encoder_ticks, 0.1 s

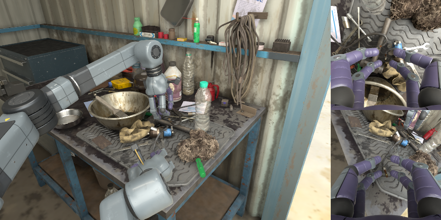R joints 80 -21 -93 81 60 -31 88, 384 586 48, -1 87 -49, 90 22 37, 22, tips 22 -20 176, 22 21 176, -22 21 176, -22 -21 176. L joints 32 97 -23 50 -86 93 -150, 451 847 88, 17 2 -99, -29 -95 -7, 31, tips 22 25 156, 22 -25 156, -22 -19 176, -22 19 176. Torso joints 416. Camera 404 23 539, 5 88 -47, 100 -8 -4
2954,1812,994,2971,2731,1699,3049,22,22,-20,176,22,21,176,-22,21,176,-22,-21,176,2416,3150,1787,2620,1071,3107,346,31,22,25,156,22,-25,156,-22,-19,176,-22,19,176,416

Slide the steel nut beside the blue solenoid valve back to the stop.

2960,1804,980,2983,2639,1672,3108,22,22,-21,176,22,21,176,-22,21,176,-22,-21,176,2416,3149,1789,2620,1069,3107,346,31,22,25,156,22,-25,156,-22,-19,176,-22,19,176,416
